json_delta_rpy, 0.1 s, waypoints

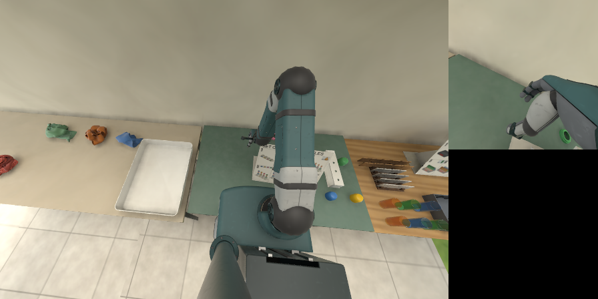R 519 59 201, -3 20 -98, 98 -20 -7, 62, tips 15 9 124, 24 85 125, 6 85 125. Base. Camera 4 179 1037, 46 4 -88, 9 -100 0

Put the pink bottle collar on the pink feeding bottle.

{"arm": {"position": {"x": 110.2, "y": -112.4, "z": -40.6}, "rotation": {"roll": -6.7, "pitch": -1.4, "yaw": -1.9}, "thumb": {"thumb_x": 0.1, "thumb_y": -0.5, "thumb_z": 0.0}, "index": {"index_x": 0.0, "index_y": -0.1, "index_z": 0.0}, "middle": {"middle_x": 0.9, "middle_y": 0.6, "middle_z": 0.0}}}
